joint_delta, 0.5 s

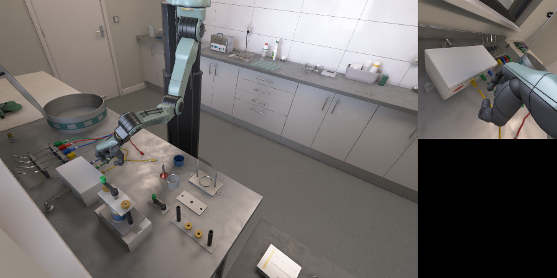R joints 40 29 80 -37 -101 74, 462 -480 76, 1 0 -100, -56 -83 -1, 13, tips 22 34 128, 23 79 131, 8 52 89, -13 48 79. Torso joints 703. Base. Camera 1231 -344 745, -74 32 -59, 35 94 7

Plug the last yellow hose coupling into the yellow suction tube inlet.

R537390697639574181501t499500500i500500500m500501500r500500500
